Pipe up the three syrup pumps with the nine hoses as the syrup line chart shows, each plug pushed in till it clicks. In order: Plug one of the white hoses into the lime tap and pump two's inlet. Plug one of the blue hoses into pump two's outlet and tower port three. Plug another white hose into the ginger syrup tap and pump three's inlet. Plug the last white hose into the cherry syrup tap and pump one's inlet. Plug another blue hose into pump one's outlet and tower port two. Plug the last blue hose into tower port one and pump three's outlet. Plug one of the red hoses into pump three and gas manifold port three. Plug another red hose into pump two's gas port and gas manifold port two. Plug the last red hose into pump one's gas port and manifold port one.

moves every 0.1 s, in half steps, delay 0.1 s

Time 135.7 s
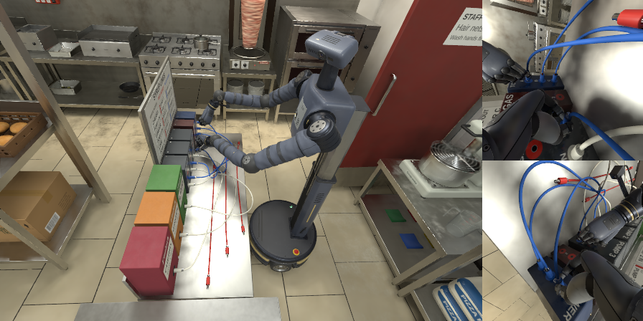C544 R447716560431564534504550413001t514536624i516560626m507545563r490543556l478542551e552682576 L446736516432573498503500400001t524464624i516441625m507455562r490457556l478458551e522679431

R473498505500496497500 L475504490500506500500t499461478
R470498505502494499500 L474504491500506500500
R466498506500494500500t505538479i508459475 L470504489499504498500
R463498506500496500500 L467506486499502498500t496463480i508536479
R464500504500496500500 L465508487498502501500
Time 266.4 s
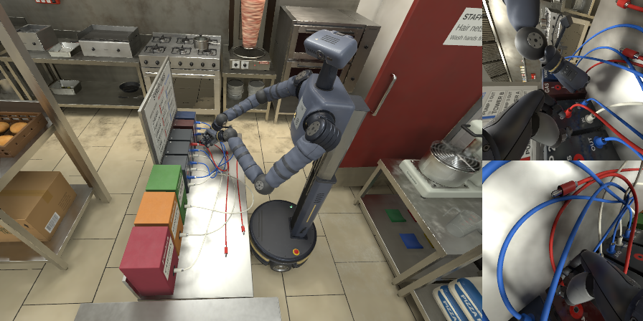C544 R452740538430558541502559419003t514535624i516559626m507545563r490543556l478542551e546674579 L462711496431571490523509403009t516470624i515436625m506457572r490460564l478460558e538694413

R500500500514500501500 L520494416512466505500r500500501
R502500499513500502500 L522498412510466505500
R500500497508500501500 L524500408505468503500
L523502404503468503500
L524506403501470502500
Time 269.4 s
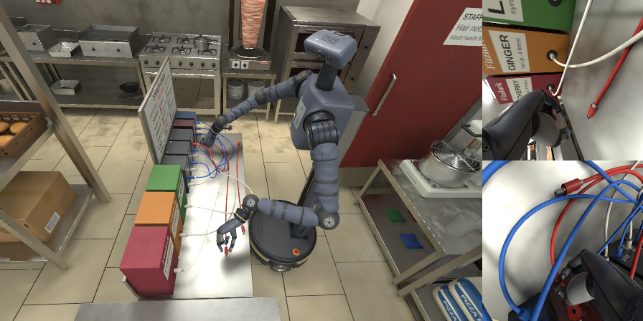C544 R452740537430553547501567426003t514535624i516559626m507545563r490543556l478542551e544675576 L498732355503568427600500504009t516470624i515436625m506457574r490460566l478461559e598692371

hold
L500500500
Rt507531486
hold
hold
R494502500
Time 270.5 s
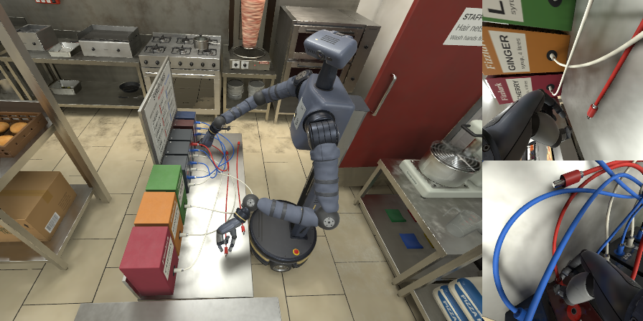C544 R449741537430554547502567426003t517534624i516558626m507545563r490543556l478542551e542675574 L497732355503568427600500504009t516470624i515436625m506457574r490460566l478461559e598692371

hold
R490498503
hold
Rt500531486
R491498505
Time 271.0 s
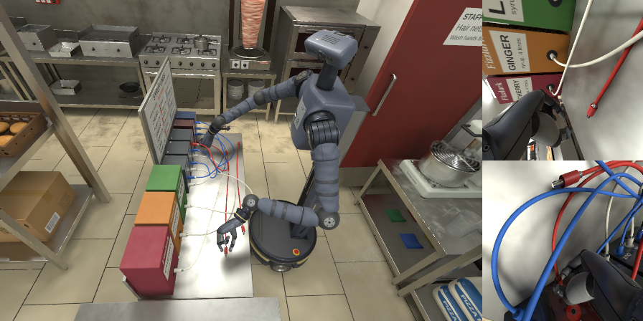C544 R449741537430554547502567426003t518534624i516558626m507545563r490543556l478542551e542675574 L498732355503568427600500504009t516470624i515436625m506457574r490460566l478461559e598692371

R497498505
R501498504
R504500502
R506500498
hold
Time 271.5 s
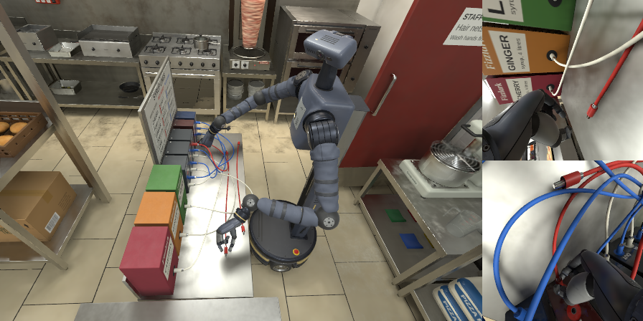C544 R449740537430554547501567426003t516534624i516558626m507545563r490543556l478542551e542675574 L497732355503568427600500504009t516470624i515436625m506457574r490460566l478461559e598692371

R503500500
hold
hold
hold
R501500502500494494500
R501498502499486490500
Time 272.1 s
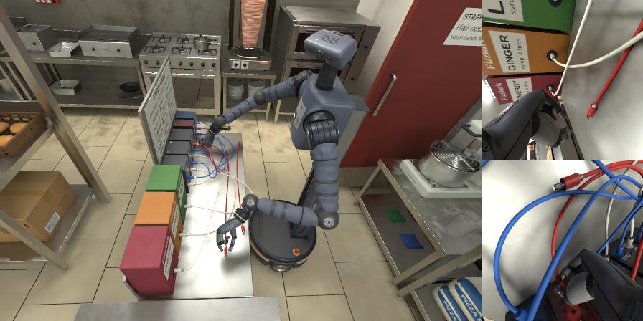C544 R450741537430553547501567426003t516534624i516558626m507545563r490543556l478542551e543675575 L497732355503568427600500504009t516470624i515436625m506457574r490460566l478461559e598692371

R500498503499490493500
R498498501500496497500
R494500500t501531486i506468484
R493500498
R494500500
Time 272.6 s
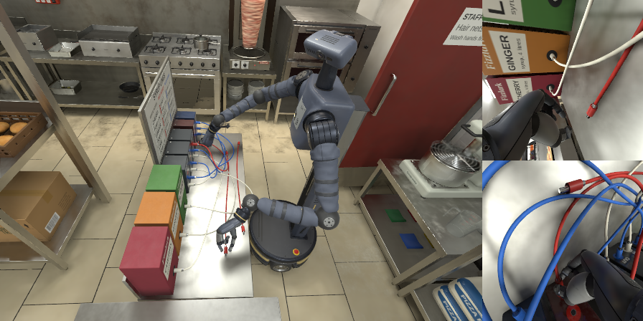C544 R450740537429557542510567426003t516534624i516559626m507545563r490543556l478542551e541673575 L497732355503568427600500504009t516470624i515436625m506457574r490460566l478461559e598692371

R494498500
R493498501
R491500502
R491500502
hold
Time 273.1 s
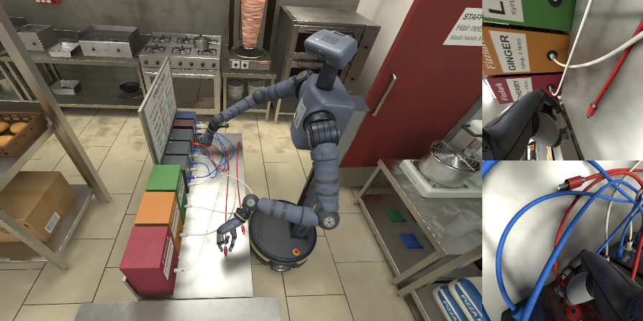C544 R448740537430557542510567426003t515535624i516559626m507545563r490543556l478542551e540673574 L498732355503568427600500504009t516470624i515436625m506457574r490460566l478461559e598692371

hold
R490498501t503537481i508461477
R486496502500498500500t504539479i509460475
R481494503500496497500
R480496501499496496500i508459474
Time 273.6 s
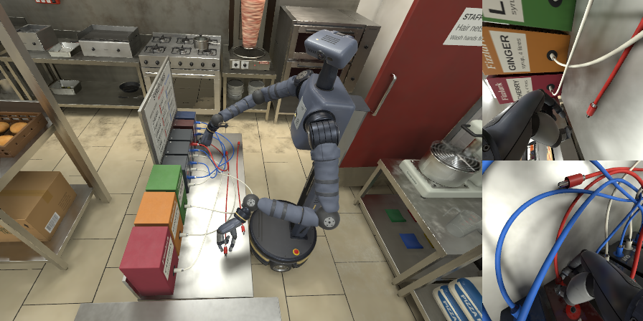C544 R447740538430558542511567426002t514535624i516559626m507545563r490543556l478542551e540673574 L498732355503568427600500504009t516470624i515436625m506457574r490460566l478461559e598692371

R480494501500494497500
R476492502500494497500
R473492502500494497500
R470492502500494497500t505538479i508459475
R469492503
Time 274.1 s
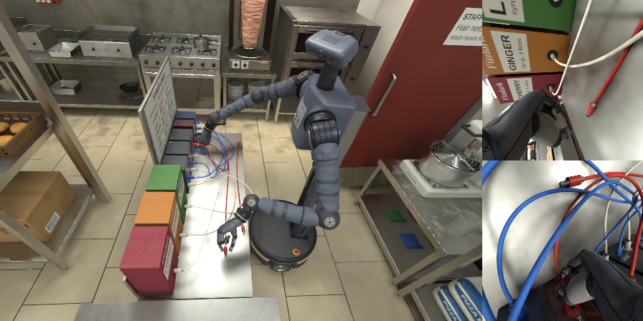C544 R446740538431561538518566427001t517538623i517561626m507545563r490543556l478542551e537671572 L498732355503568427600500504009t516470624i515436625m506457574r490460566l478461559e598692371

R470494502500496500500
R476492502t502534481i509455474
hold
R477494501500500503500
R480496501
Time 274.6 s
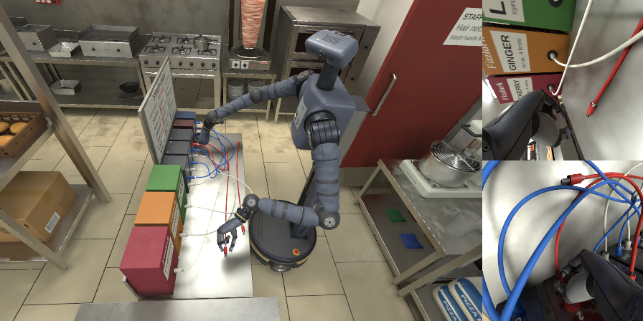C544 R444739538432563537521566428000t521541622i516564626m507545563r490543556l478542551e535670571 L498732355503568427600500504009t516470624i515436625m506457574r490460566l478461559e598692371

R492502499501506510500
R503506497500514516500
R505506496
R500504497498504504500t501534480i509455475
hold
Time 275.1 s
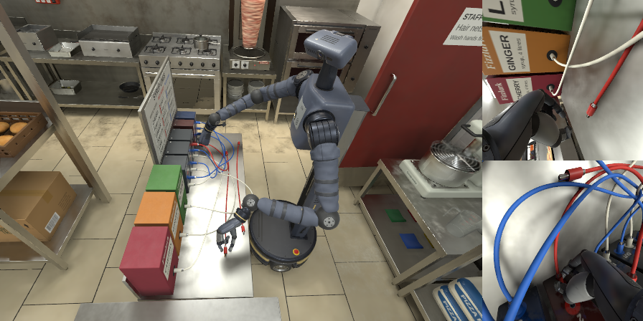C544 R444740538430558541513567427000t519540623i515563626m507545563r490543556l478542551e537671572 L498732355503568427600500504009t516470624i515436625m506457574r490460566l478461559e598692371

hold
R500502497t501519492i504475491
R503502497t501500500i500499500
R504502499t500499500i500502500
R507502499t500499500i500503500
R508502501t500498499i500504499
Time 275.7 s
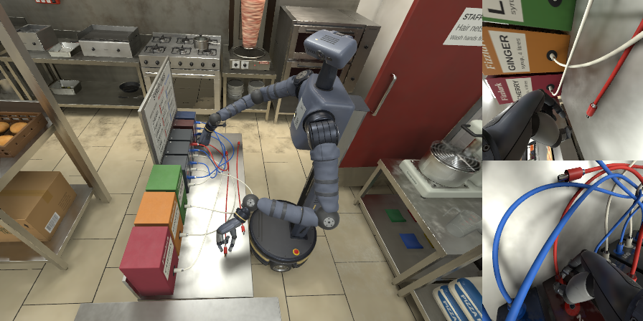C544 R445740538430558541512567426003t519537624i515564627m507545562r490543556l478542551e538672572 L497732355503568427600500504009t516470624i515436625m506457574r490460566l478461559e598692371

R508498501i500504500
R521488500t501499499i500502500
R535474501498502501500t500497500i500499500m500500501r500500501l500500501
R549462502495506504500t498496501i500497500m500499505r500498503l501498503
R557458499492512507500t497496501i500497499m500498507r500497504l501497504
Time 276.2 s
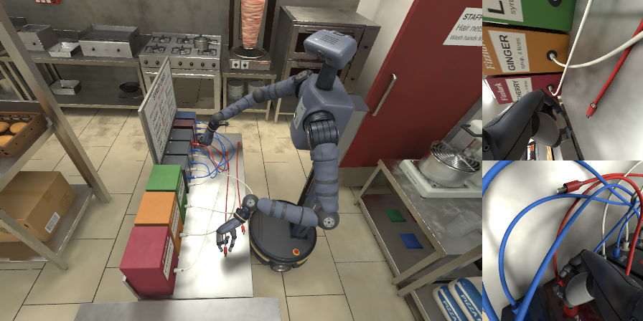C544 R450737538430558541511566426008t519534623i515568626m507545563r490543556l478542551e541671577 L497732355503568427600500504009t516470624i515436625m506457574r490460566l478461559e598692371

R546468495489520509500t497497501m500499507r500498507l500499504
R526478493485526513500l500500503
R519484491483528514500i500499500m499501503r500500504l500500503
R518482490483528514500t499499500m499500502r500500502
R519482491483528514500m500500502r500500502l500500502
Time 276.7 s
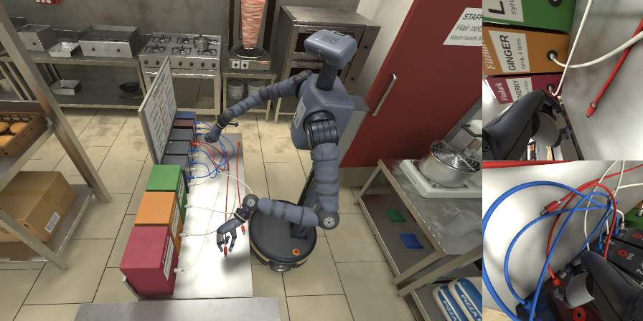C544 R461729536433556548490557419010t516530624i515565625m507544571r490540564l478540557e551674584 L497732355503568427600500504009t516470624i515436625m506457574r490460566l478461559e598692371

R520484493485528513500m500500502
R520484493485528513500m500500502l501500501
R518482490483528514500
R518482490483530514500
R519484491483530514500
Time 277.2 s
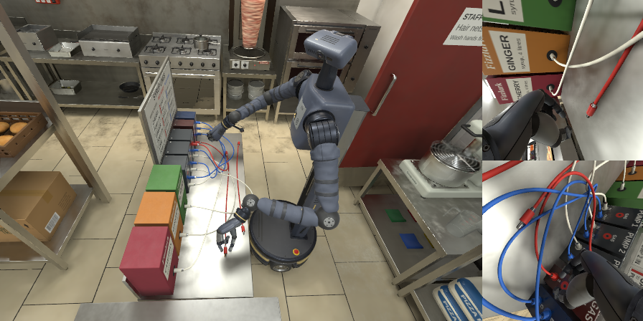C544 R466724534439556556461541417010t515529624i515565625m506544574r490540566l479540559e558680584 L497732355503568427600500504009t516470624i515436625m506457574r490460566l478461559e598692371

R519484491485528516500
R519484491486528515500e518522487
R521486490485528513500
R521490490486530512500
R522498489488532510500
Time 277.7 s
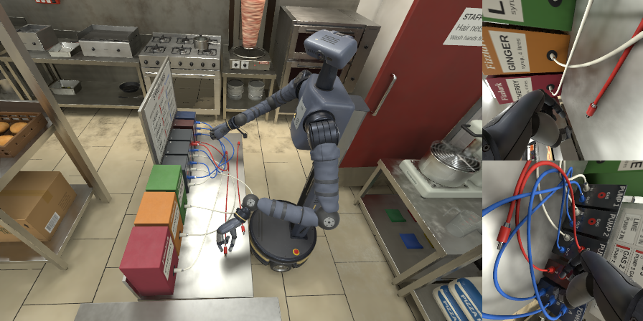C544 R472720532448558563435521427010t515529624i515565625m506544574r490540566l479540559e564687580 L498732355503568427600500504009t516470624i515436625m506457574r490460566l478461559e598692371

R524506488489532509500
R525514489491532508500
R525518489492534507500
R526522488493536504500
R525524486493534504500
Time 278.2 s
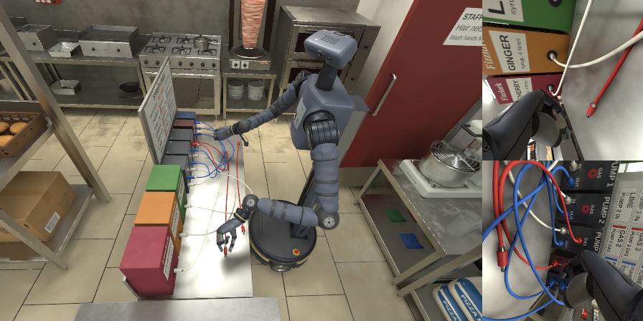C544 R479722530464562570414508449010t515529624i515565625m506544574r490540566l479540559e568696569 L498732355503568427600500504009t516470624i515436625m506457574r490460566l478461559e598692371

R524524488494534505500
R525524489494534502500
R525522489493534504500
R525522489493534504500
R522518492494528502500
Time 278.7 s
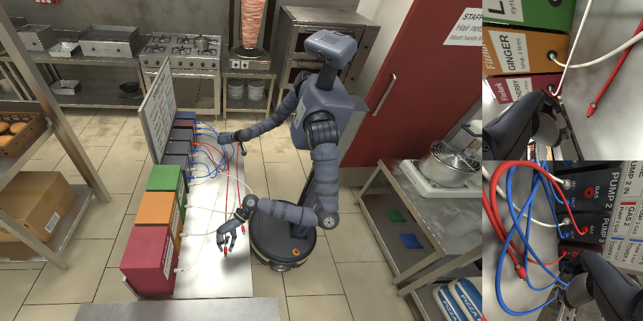C544 R487729527486566574402502480010t515529624i515565625m506544574r490540566l479540559e571703555 L497732355503568427600500504009t516470624i515436625m506457574r490460566l478461559e598692371

R516514494497522503500
R507508496498512501500
R503504497
hold
hold
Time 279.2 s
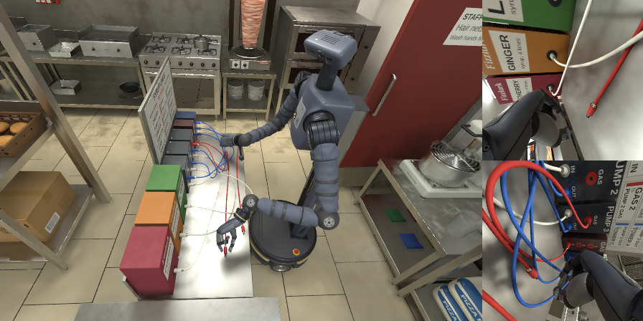C544 R491732525497568573400500496010t515529624i515565625m506544574r490540566l479540559e573705548 L497732355503568427600500504009t516470624i515436625m506457574r490460566l478461559e598692371

hold
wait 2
R500518494500494500500t500498500i500501500 L500508503
R502538487500488500500 L500514506
R504548483500484500500t500499500e510500512 L498516507
R506546482500484500500e508500512 L498516507
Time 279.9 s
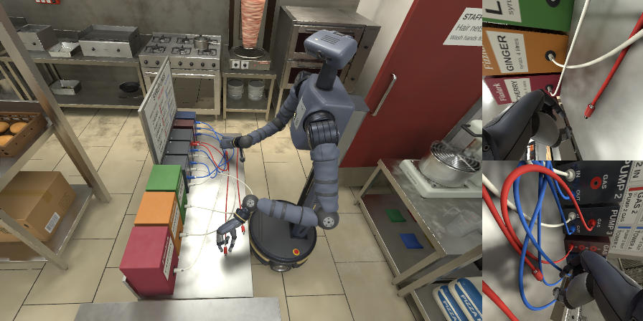C544 R491736523494568573400500492012t515528624i515565625m506544574r490540566l479540559e574705548 L497734355503568427600500504009t516470624i515436625m506457574r490460566l478461559e598693371

R506538482 L499518508
R507528483 L499520508
R511516488 L498532510
R515506493 L497544515
R511506498 L499538520
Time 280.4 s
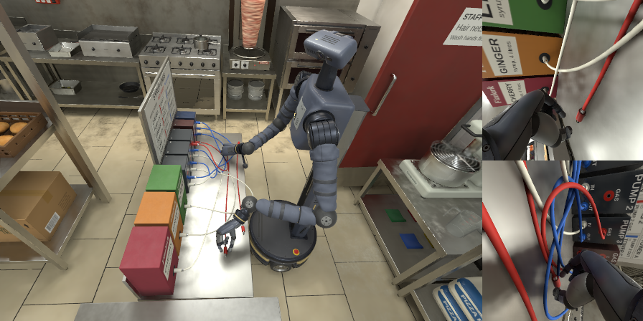C544 R493745519489568572401500485012t515528624i515566626m506544574r490540566l479540559e575706548 L497740357503568427600500504009t516470624i515436625m506457574r490460566l478461559e597695375

R504506502i500499500 L499526520
R500508500 L499516514
R500508500 L501510507
R501506502 L500506503
hold
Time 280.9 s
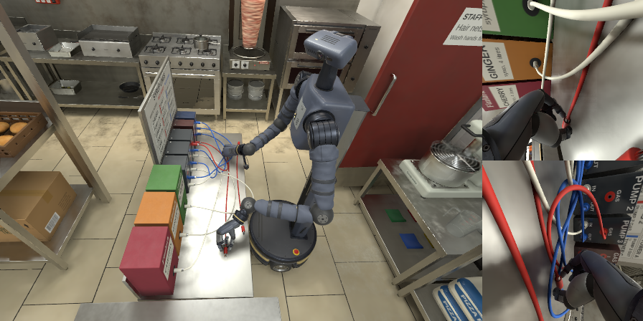C544 R494746519488568572401500485012t515528624i515566625m506544574r490540566l479540559e576706548 L497747361503568427600500504009t515470624i515436625m506457574r490460566l478461559e596698379

hold
Rt500503500i501495500 Lt500496500i500503500
Rt500504500i501494500 Lt500495500i500504500
Rt500504500i501494500 Li501505500
Rt500504500i501493499 L500500500500498500500t501495500i501505500
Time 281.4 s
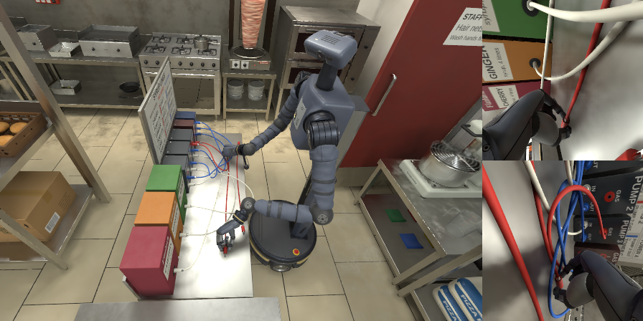C544 R494746519488568572401499485009t515530624i515565626m506544574r490540566l479540559e576706548 L497747362503568427600500504006t514468624i515437626m506457574r490460566l478461559e596698379

Rt500503500i501492499 Lt500499500i500502500
Rt500503500i501492499 L502502499500500500500t501489496i502512496m500500499r500500499l501500499
Rt500504499i501493498 Lt503478491i504523490m500500497r500500497l501500497
R503506503t501516495i503481493m500500498r500500498l500500499 Lt503473488i505527487
Rt503527489i506470487m500500497r500500497l500500497 Lt504471487i506529486m500500497r500500497
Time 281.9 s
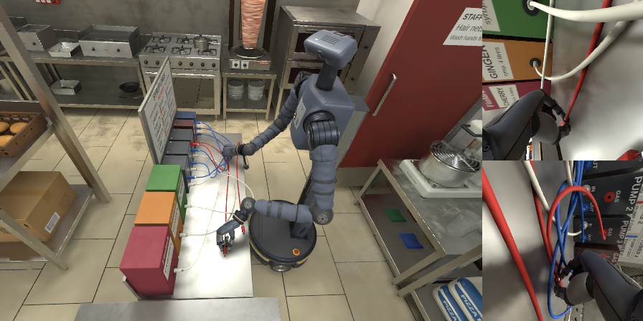C544 R494746519488568572401499484004t515533624i515561626m506544574r490540566l479540559e576706548 L497747362503568427600500504002t515465624i515439625m506457573r490460565l479461558e596698379

Rt504530487i507467484m500500497 Lm500500497r500500497l500500498
Rt504529487m500500497r500500497l501500498 Lt504472487m500500497l501500498
Rm500500497r500500497l501501498 Lt503475489i505526488m500500497r500500497l501499498
Rm500500497l500501498 Lt504472487i506528486m500500497r500500497l500499498
Rt504529487m500500497r500500497l500500498 Lm500500497l500500498
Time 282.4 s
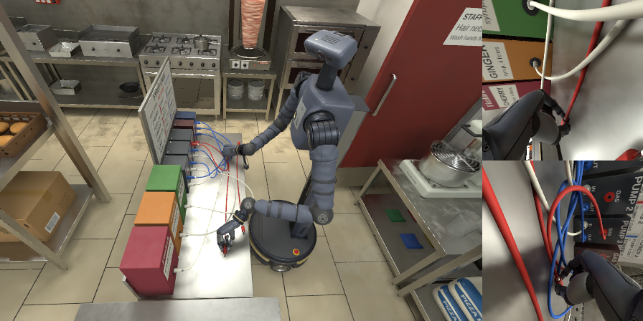C544 R494746519488568572401499484001t515536624i515560626m506544570r490540562l479540556e576706548 L497747361503568427600500504001t515464624i516440625m506456568r490460560l479460555e596698379

Rm500500497l500500498 Lm500500497r500499498l500500498
R503504503m500500497r500501497l500500498 L501498502m500500497r500499498l500499498
R501490502500500497500 L508480506
R498472501500498494500m500500497r500501498l500501498 L516456510t503476489i505526488m500499498r499499499
R494448502501498492500 L531436521t502483494i503518493r499499499l500499499
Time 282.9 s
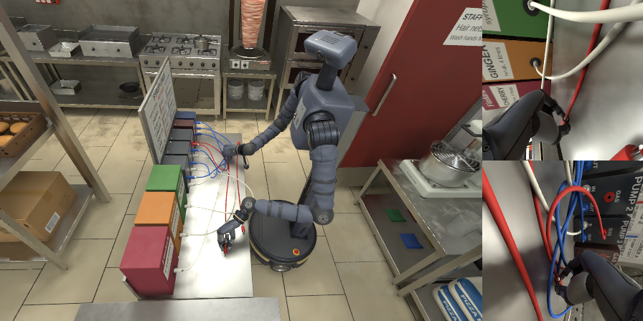C544 R494745519489568572401500484001t515536624i516559626m506544566r490541558l479541553e576706548 L498745362503568427600500504001t515464624i516440625m507456564r490459557l479459551e597698379

R494434505502496490500m500501498r499501498 L547426530500500497500t501489496i502513495m500499499
R495438510503490492500 L562436542501498492500t502487496i503515495r500499499e536484493
R494446518503486492500 L574454550500498487500t502483494i503518493r500498499e538490501
R495452522501484492500 L581468557500498487500t503480493i504521492e543496516
R495454525501482492500 L582476564500496487500t503477491i504523490r500499500e541500526
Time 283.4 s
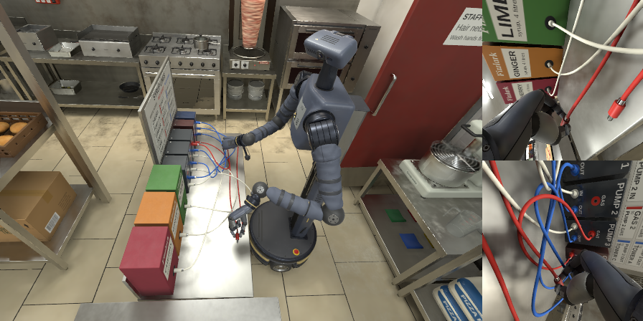C544 R493730521489568573403508477002t515536624i516559626m506545563r490542556l478542551e573704552 L512729371507568427600495504003t515465624i516440625m507455562r490458556l478458551e607694377

R495462528503478492500 L577482571500496487500t503475489i504526488
R492470531505476490500 L571490576500498487500t503472488i504529486
R489480533505476488500 L565496584500500487500
R487488537505474488500 L559498589501502489500
R487490540505474488500 L554502593501502489500
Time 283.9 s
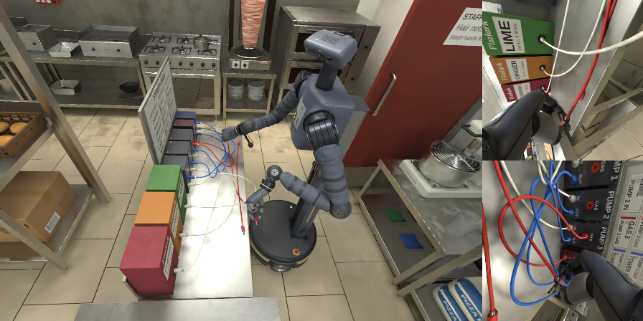C544 R490721528480567572411518458002t515536624i516559626m506545563r490542556l478542551e571699564 L533724391515567427599484506002t515464624i516440625m507455562r490457556l478458551e617696387

R487492540505474488500e493466556 L550504594501502492500
R483492536505470488500 L543502593499504493500
R479494531507468486500 L533500590500506494500e503512553
R474498519506466489500 L515498582502510496500
R470504508508464491500 L498496571500512497500
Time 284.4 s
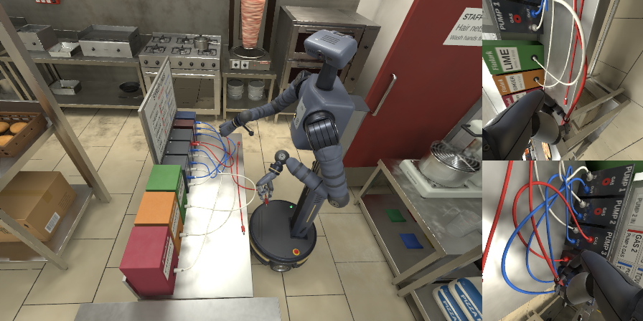C544 R486718538468565569429531437002t515536624i516559626m506545563r490542556l478542551e569690578 L545724417517566427597477502002t514464624i516440625m507455562r490457556l478458551e621699403

R467506502508464491500 L490492564500514497500t504476489i504526488
R464504502506466492500 L488492563502514499500t504484494i503518493
R466504503506464492500 L485490563500516500500t503489496i501513495
R467506502506464492500 L482488565500518500500
R467508502505468493500 L469482569500524500500t503488496
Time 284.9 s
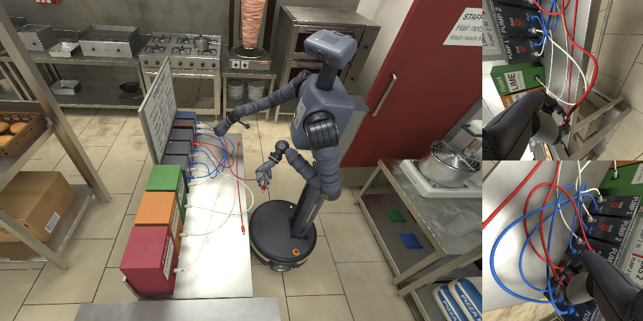C544 R476720539452564560457542420002t516536624i516559626m506545563r490542556l478542551e564683584 L543722435508566425596476489002t515465624i517439625m507455562r490457556l478458551e617703414

R466510500506472495500 L454476569502530499500i502513496e451518535
R467510499505476496500 L444472567502534499500
R470510496503480497500 L437468562501538502500t503485495i502514495e430518520
R473512497502480499500 L437468559501538502500t503482494i503517494e416518509
R475512498502480499500 L439470558502538499500t503479492i503520492e413512509
